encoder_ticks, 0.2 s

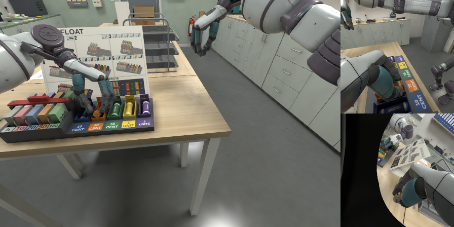R joints 134 30 -77 44 119 -95 -69, 928 -233 173, -1 0 -100, 0 100 0, 0, tips 21 52 153, 30 67 155, 6 67 154. L joints 123 48 -81 83 133 -90 -42, 711 192 64, -47 -4 -88, -2 100 -4, 23, tips 21 -35 153, 29 -78 154, 6 -79 154. Torso joints 268. Base. Head -7 39. Camera 267 -10 368, 78 -9 -62, -12 -99 0
3573,2388,1168,2553,3400,970,1262,0,21,52,153,30,67,155,6,67,154,3451,2589,1128,2992,3566,1023,1571,23,21,-35,153,29,-78,154,6,-79,154,268,0,0,2048,1970,2487

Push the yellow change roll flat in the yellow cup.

3573,2388,1168,2554,3400,970,1262,1,22,54,152,30,65,154,6,66,154,3451,2589,1128,2992,3566,1023,1572,26,21,-34,153,29,-81,154,6,-81,154,268,0,0,2048,1969,2487
